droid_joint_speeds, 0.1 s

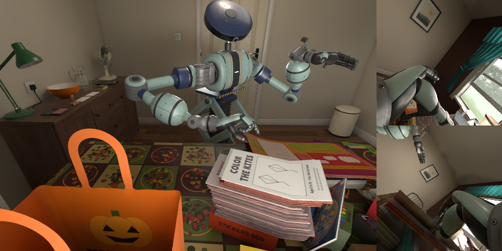R joints 91 104 -112 127 54 19 2, 464 -356 131, 79 25 -56, 37 54 75, 16, tips 15 25 124, 16 69 125, 6 43 75, -10 40 66. L joints 51 25 -21 135 18 -92 107, 558 131 342, 66 -70 -28, -74 -66 -10, 96, tips 15 12 123, 21 -106 124, 4 -106 125, -13 -107 122. Torso joints 277. Camera 764 -913 476, -69 57 -45, 65 76 -3

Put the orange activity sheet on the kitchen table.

[0.04, -0.13, -0.33, -0.16, 0.26, 0.56, -0.33, 0.89, 0.000, 0.012, 0.000, 0.000, -0.011, 0.000, 0.000, 0.000, 0.000, 0.000, 0.000, 0.000, 0.00, 0.00, 0.00, 0.00, 0.00, 0.00, 0.00, 0.00, 0.000, 0.000, 0.000, 0.000, 0.000, 0.000, 0.000, 0.000, 0.000, 0.000, 0.000, 0.000, 0.000]
